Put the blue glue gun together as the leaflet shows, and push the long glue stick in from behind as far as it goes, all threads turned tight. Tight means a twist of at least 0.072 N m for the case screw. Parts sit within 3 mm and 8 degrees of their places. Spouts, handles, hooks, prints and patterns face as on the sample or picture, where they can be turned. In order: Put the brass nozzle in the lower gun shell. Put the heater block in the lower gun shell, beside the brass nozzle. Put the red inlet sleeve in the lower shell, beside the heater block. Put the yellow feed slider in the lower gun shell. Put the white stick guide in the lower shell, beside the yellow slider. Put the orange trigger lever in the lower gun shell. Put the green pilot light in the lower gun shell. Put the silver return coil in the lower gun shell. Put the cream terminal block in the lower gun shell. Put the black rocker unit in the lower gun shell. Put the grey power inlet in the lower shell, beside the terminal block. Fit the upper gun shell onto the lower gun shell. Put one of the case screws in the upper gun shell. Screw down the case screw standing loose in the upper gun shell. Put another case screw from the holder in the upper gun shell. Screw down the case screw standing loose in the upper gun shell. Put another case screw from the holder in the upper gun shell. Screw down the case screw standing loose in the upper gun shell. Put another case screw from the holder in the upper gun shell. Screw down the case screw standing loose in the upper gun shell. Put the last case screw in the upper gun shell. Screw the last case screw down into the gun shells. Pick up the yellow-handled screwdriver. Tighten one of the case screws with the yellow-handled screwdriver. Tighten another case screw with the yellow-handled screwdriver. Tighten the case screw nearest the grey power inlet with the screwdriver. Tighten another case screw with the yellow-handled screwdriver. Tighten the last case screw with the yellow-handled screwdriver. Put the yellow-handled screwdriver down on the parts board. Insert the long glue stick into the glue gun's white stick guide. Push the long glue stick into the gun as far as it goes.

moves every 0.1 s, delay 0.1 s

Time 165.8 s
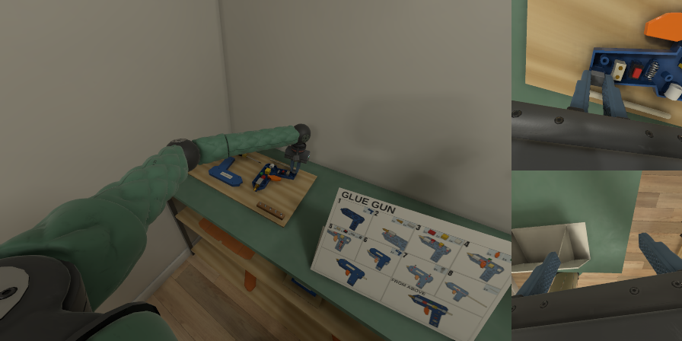C541 R680582317500600500594500466110e692549193 L549662435500600500411500546017e435596379 E520540

L498504499e508501500
L499504499
L499503500
hold
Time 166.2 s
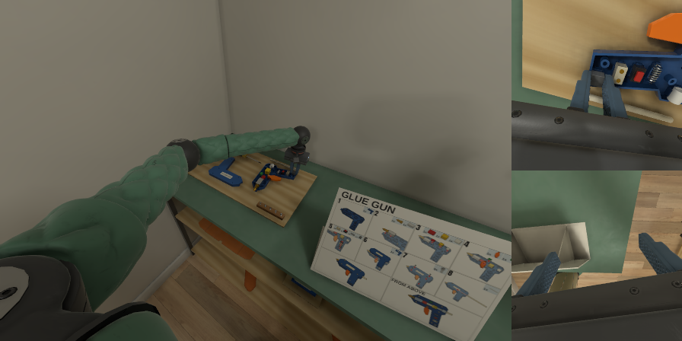C541 R680582317500600500594500466110e692549193 L549664435500600500411500546017e435596379 E520540

hold
hold
L499499499500500500510
L499499499500500500504
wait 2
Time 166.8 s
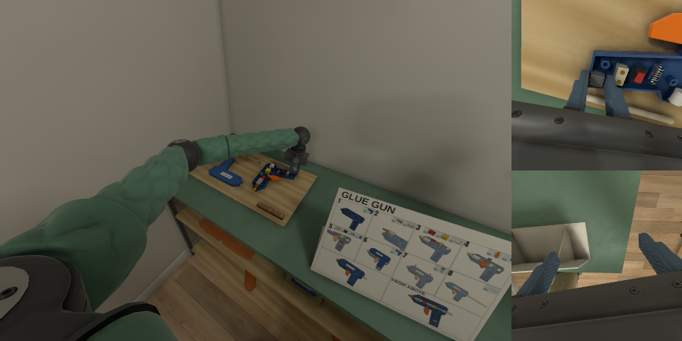C541 R680582317500600500594500466110e692549193 L549665435500600500411500546027e435596379 E520540

hold
hold
hold
L498488500
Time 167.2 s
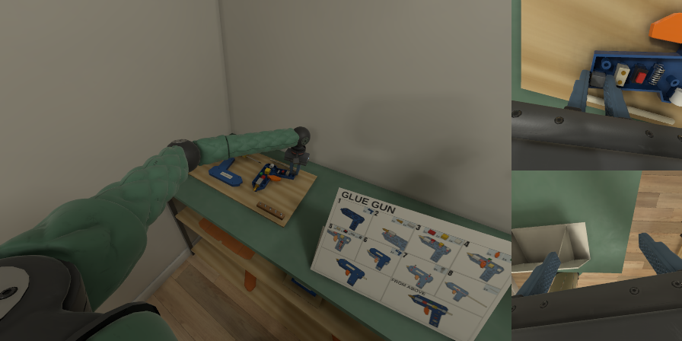C541 R680582317500600500594500466110e692549193 L549665435500600500411500546021e435596379 E520540

L498478500500499500504
L495469501500498500500
L490468502500495500519
L482470505500490500500
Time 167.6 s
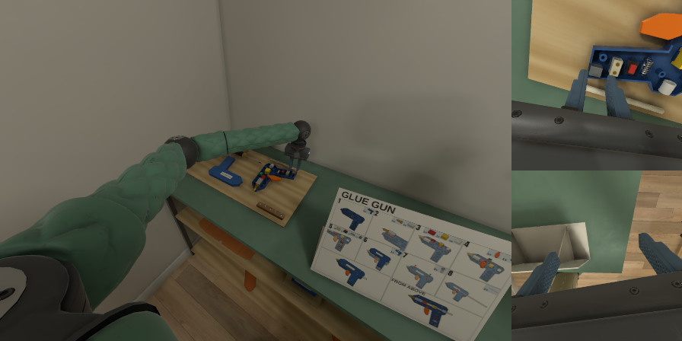C541 R680582317500600500594500466110e691549192 L547656435500600500410500544035e434593379 E520540

L477478506500485500515
L473482507500483500500
L472482508500482499515
L471481508500482500500e486493500
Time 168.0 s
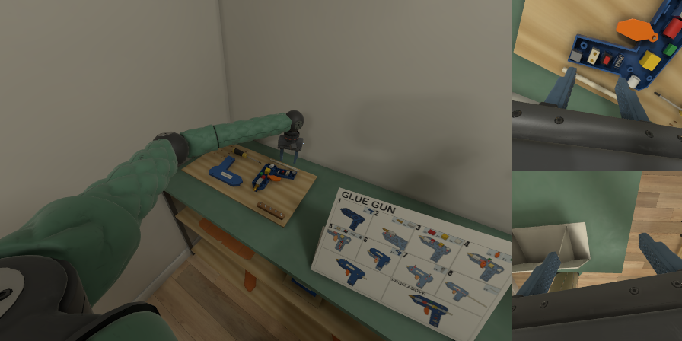C541 R680582317500600500594500466110e692549193 L538646438500600501403500524065e426590380 E520540

L472481507500483500515e487492500
L472481508500483500500
L472481508500482500515
L471481508500482500500
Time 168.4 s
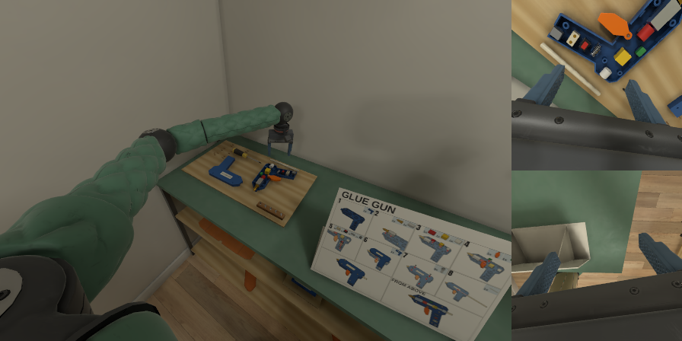C541 R681582317500600500594500466110e692549193 L526639442500600501400500497095e417586379 E520540

L472482507500483500509
L476485506499485500500
L481488505499488500500
L489492503500494500500
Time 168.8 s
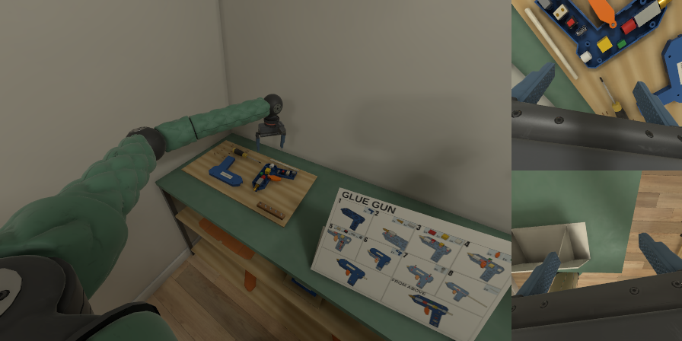C541 R681582317500600500594500466110e692549193 L516632445500600500404500474110e409584377 E520540

hold
hold
L499499499500500500500
L499500498500500500485
L501506492500503500500
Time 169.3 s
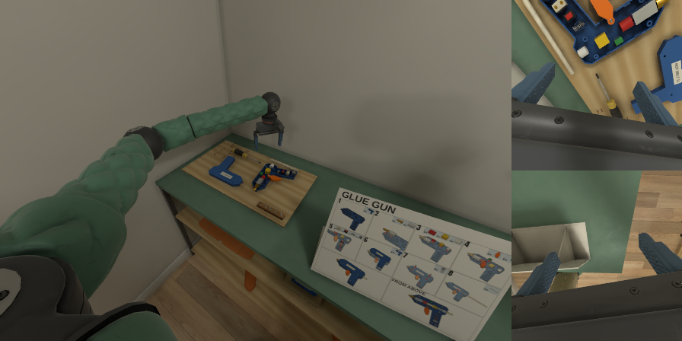C541 R681582317500600500594500466110e692549192 L514631445500600500405500470110e407584377 E520540

L503514484500508500460
L506523474500512500460e502511498
L509530467500516500460e502514497
L510534464500517500467e502517496
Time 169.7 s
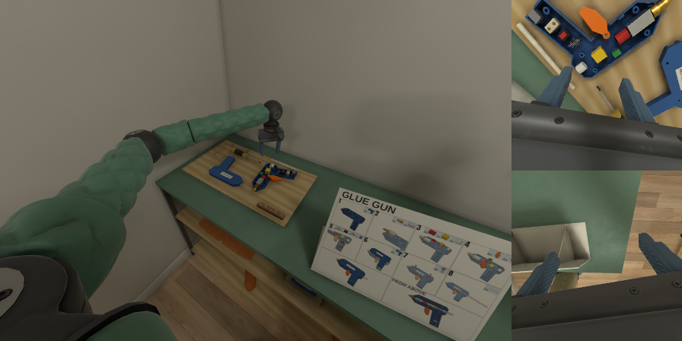C541 R681582317500600500594500466110e692549192 L517639437500600500401500483056e406586376 E520540

L511535463500518499462
L510533465500517499500
L509532467500516500487
L506527478500511500500
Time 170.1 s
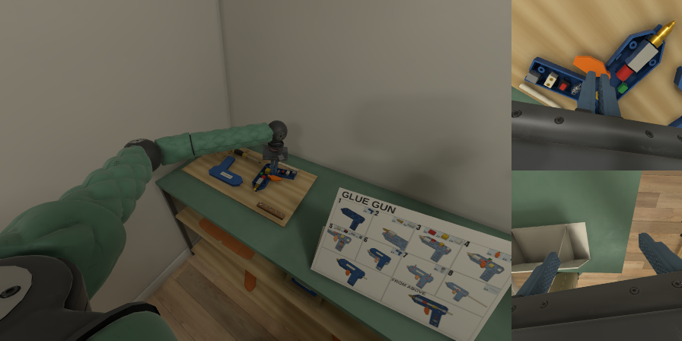C541 R681582317500600500594500466110e692549193 L522654423500600500400500509000e404593374 E520540

L503524487499506500500
L500518496
L499516499
L499508501
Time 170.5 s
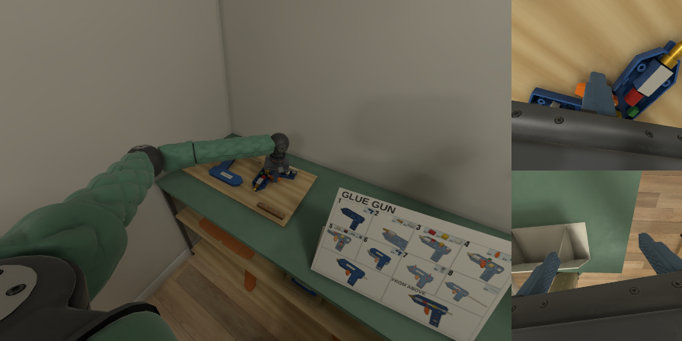C541 R681582317500600500594500466110e692549193 L523664418500600500401500517000e405598373 E520540

L499501502
L499498503
L499498503
L500499503
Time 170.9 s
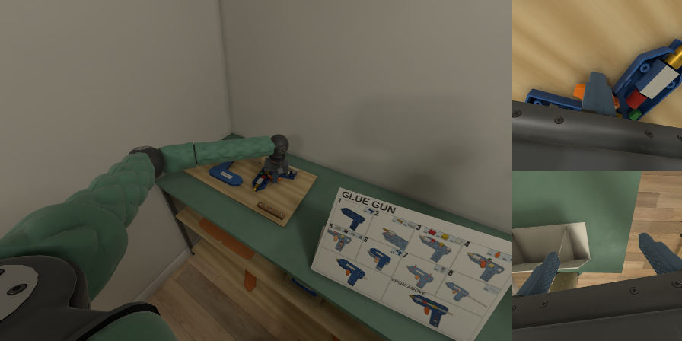C541 R681582317500600500594500466110e692549193 L523666419500600500401500517000e406599372 E520540

L500499503
hold
L499497500
L499495497
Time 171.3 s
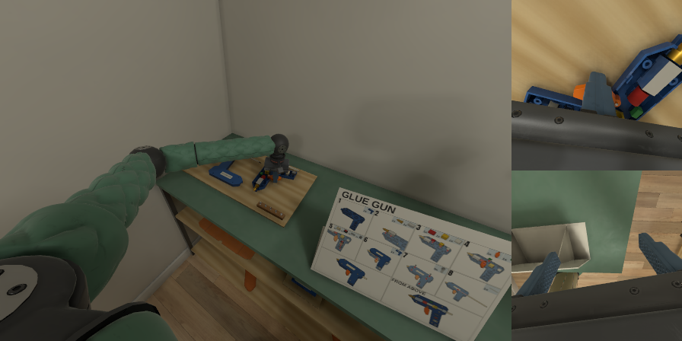C541 R681582317500600500594500466110e692549193 L523666420500600500401500517000e406599373 E520540

L498491496
L498482497
L498474499
L499473499e504488505
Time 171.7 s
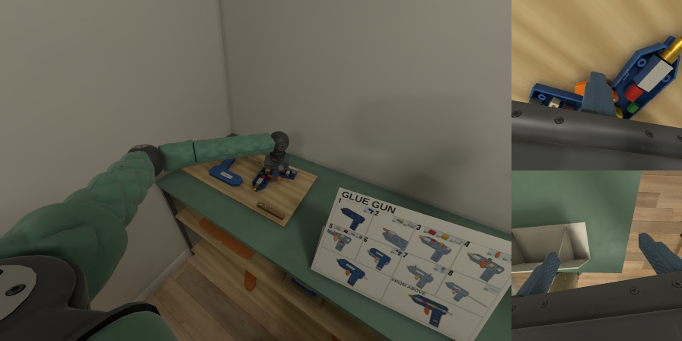C541 R681582317500600500594500466110e692549193 L523660419500600500401500517000e405598373 E520540

L499479499
L499487500
hold
L498499499
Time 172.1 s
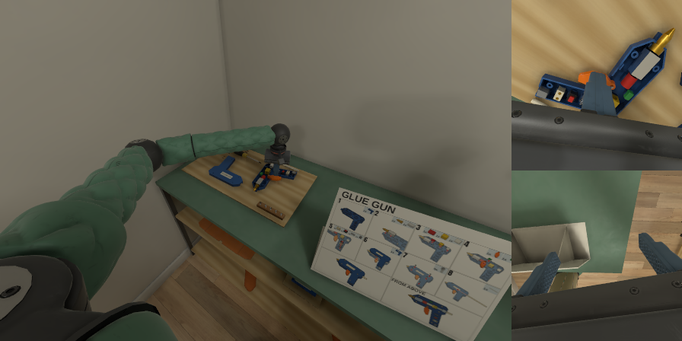C541 R681582317500600500594500466110e692549193 L523653419500600500401500517000e405593374 E520540

hold
hold
hold
L489499501500495500510
L478500504500489500519
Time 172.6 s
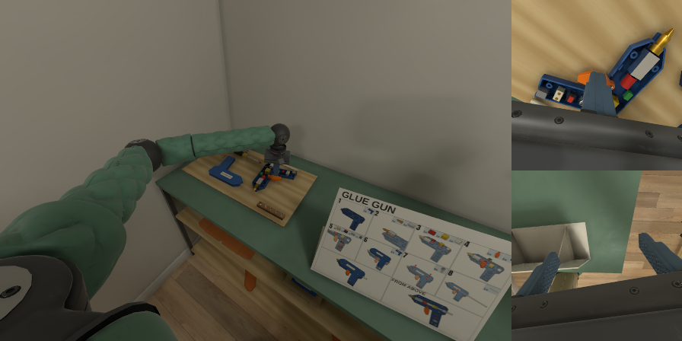C541 R681582317500600500594500466110e692549193 L523653419500600500401500516000e405593374 E520540

L469500506501485500500
L465500506501483500511
L464500506500482500500
L463501507500481500511
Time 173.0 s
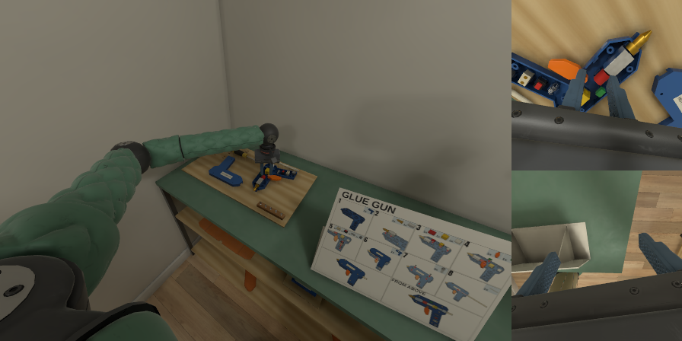C541 R681582317500600500594500466110e692549193 L510654422500600500400500493030e396594371 E520540

L464501507500481500500
L464501506500482500511
L463500507500482500500e480497491
L464500506500482500511
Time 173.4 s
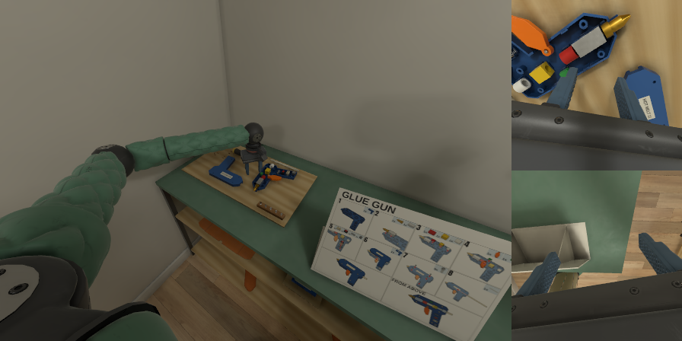C541 R681582317500600500594500466110e692549193 L495655425500600500406500466052e384593366 E520540

L463500506500481500500
L463501506500481500511
L462501507500481500500
L464500507500482500511
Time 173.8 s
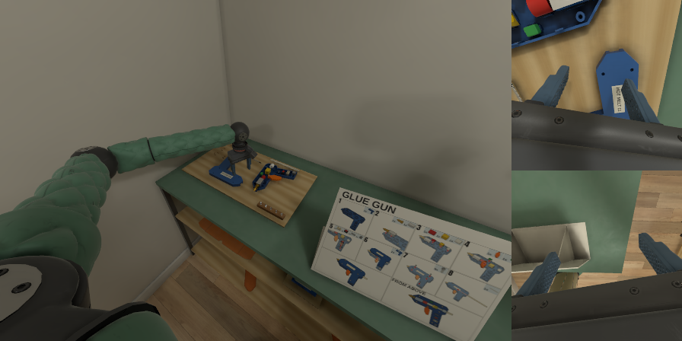C541 R681582317500600500594500466110e692549193 L480655428500600500419500441074e374592360 E520540

L464501507500482500500
L464501506500482500507
L469500505500485500500e488497492
L474500504500488500500e492496495
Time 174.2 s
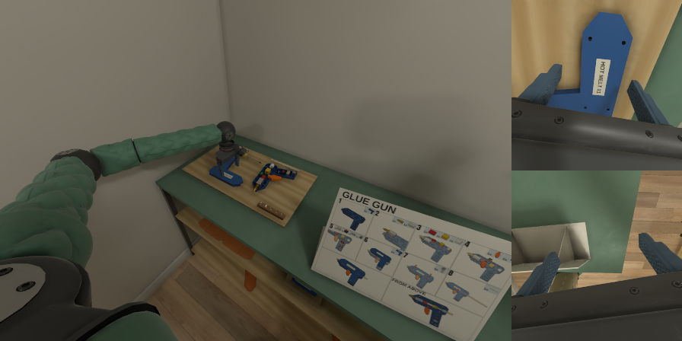C541 R681582317500600500594500466110e693549193 L465656431500600500438500422092e366591355 E520540

L486500502500493500500
L495499501
hold
hold
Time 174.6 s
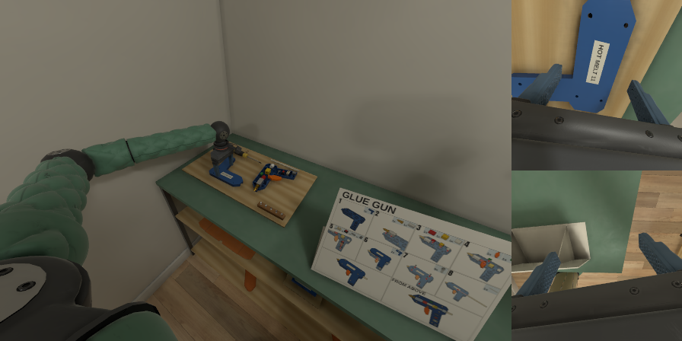C541 R681582318500600500594500466110e693549193 L460657432500600500445500417092e362589353 E520540

L499507499500500500488
L499515499500500500487
L499520499
L499519500
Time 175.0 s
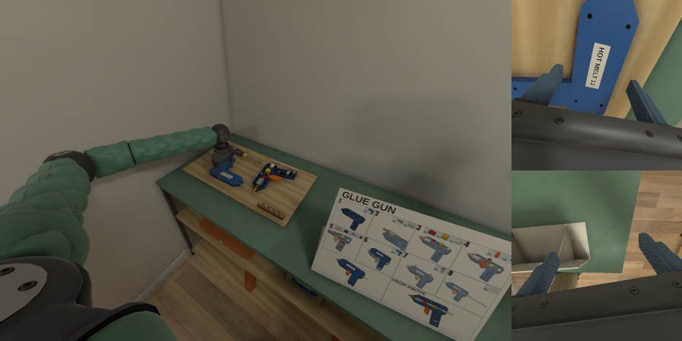C541 R681582317500600500594500466110e693549193 L460661432499600500445499417080e363590353 E520540

L499514500501500499500
L499509499
L499504499
hold
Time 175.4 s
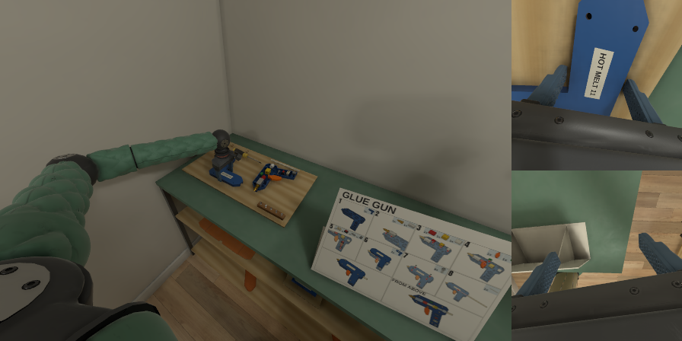C541 R681582317500600500594500466110e693549193 L460667432500600500445500417079e363593352 E520540

hold
L499499499500500500471
hold
hold
hold
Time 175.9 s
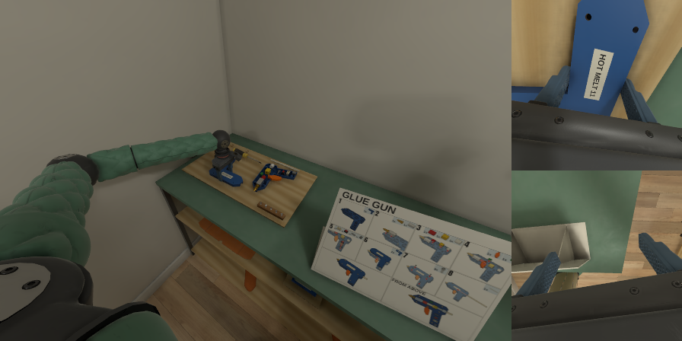C541 R681582317500600500594500466110e693549193 L460667432500600500445500417069e363593352 E520540

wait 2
L499488500
L500477500
L502470499
L505470498500502500500
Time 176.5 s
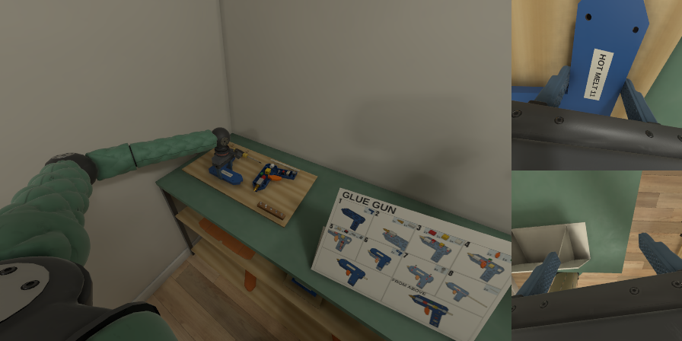C541 R681582317500600500594500466110e693549193 L460663432500600500445500417069e363592352 E520540

L510476500500508500500
L514487500500515500500
L518496499500518500500e517500513
L520498499500518500500
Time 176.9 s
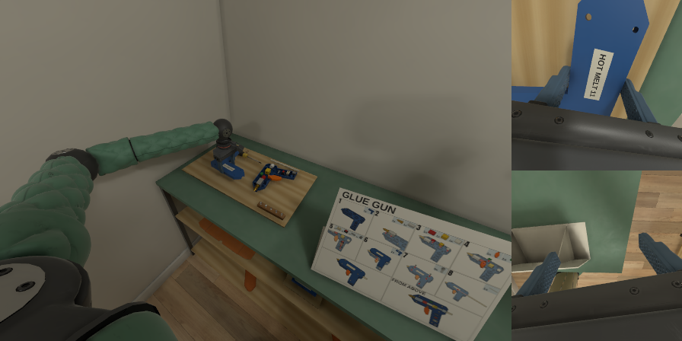C541 R681582318500600500594500466110e693549193 L464654432500600500435500424069e365590354 E520540

L521498499500518500500
L521499499500518500500
L521498499500518500500
L522498499500518499500
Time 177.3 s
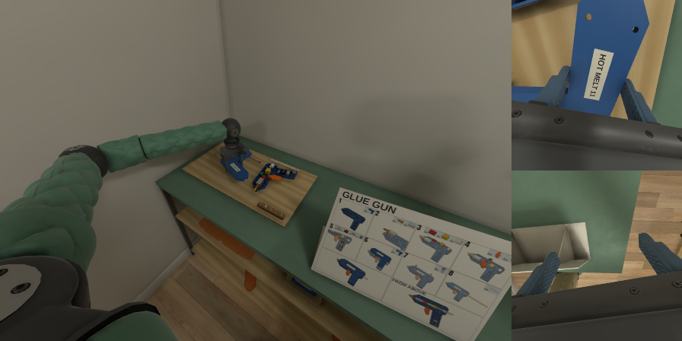C541 R681582317500600500594500466110e692549193 L474653432500600500417500444069e370589358 E520540

L522499499501518499500
L521499499501518500500
L521499499500518500500
L521499499500518500500
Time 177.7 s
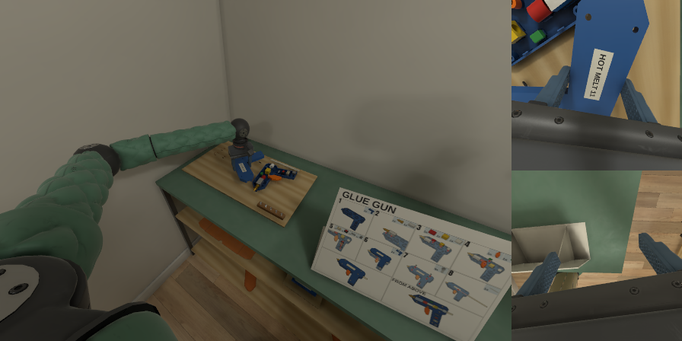C541 R681582317500600500594500466110e692549193 L483653432500600500405500468069e377590362 E520540

L521499499500518500500
L521498499500518499500
L521498499500518499500
L521499499501518499500e523500511
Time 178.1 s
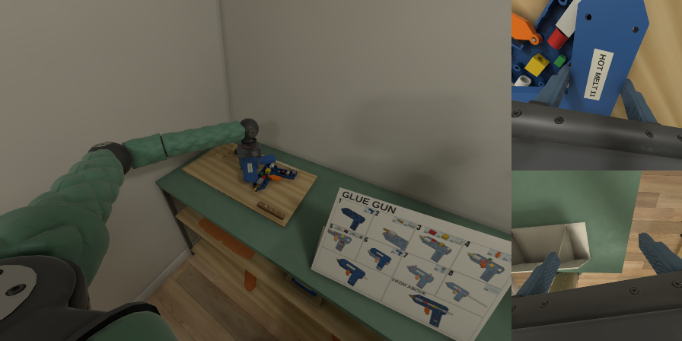C541 R681582317500600500594500466110e692549193 L493653432500600500400500495069e384591366 E520540

L521499499501518500500
L521498499500518500500
L521498499500518500500
L520499500500518500500
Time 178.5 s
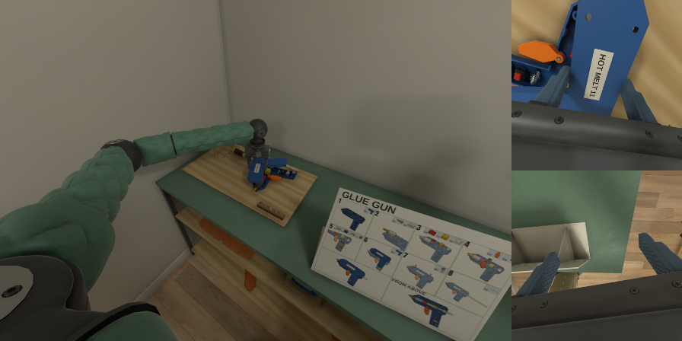C541 R681582317500600500594500466110e692549193 L502654431500600500402500522069e391591370 E520540

L518501499500515500500
L514502499500512499500
L507503499500507499500
L501504499
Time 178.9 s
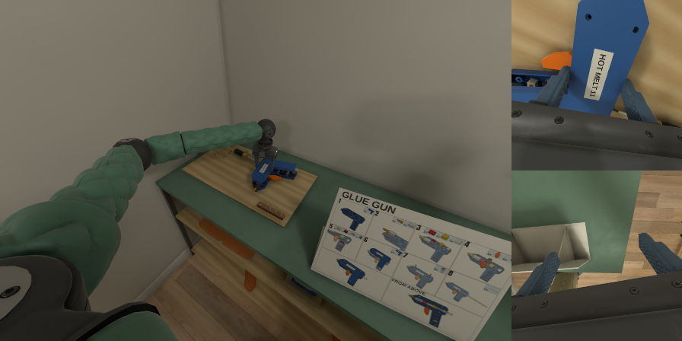C541 R681582317500600500594500466110e692549193 L510654431500600500410500544069e398591372 E520540

hold
hold
hold
L499504499
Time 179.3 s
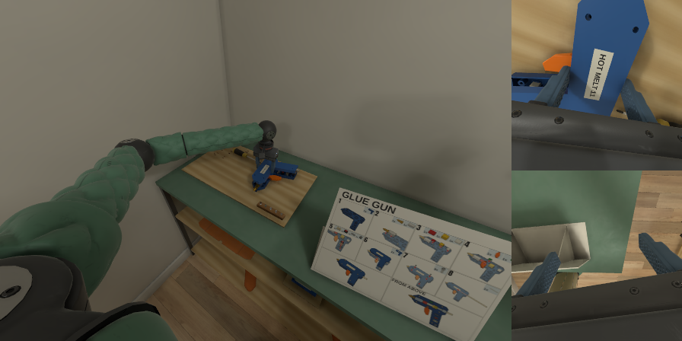C541 R681582317500600500594500466110e692549193 L511656431500600500411500545069e399592372 E520540

L499508499
L498506499500501500500
hold
hold
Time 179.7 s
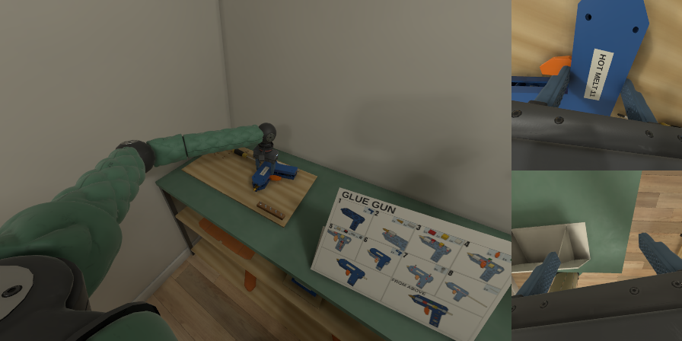C541 R681582317500600500594500466110e692549193 L511659431500600500411500546069e399593372 E520540

hold
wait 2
L499501499
L499503499
L499504499
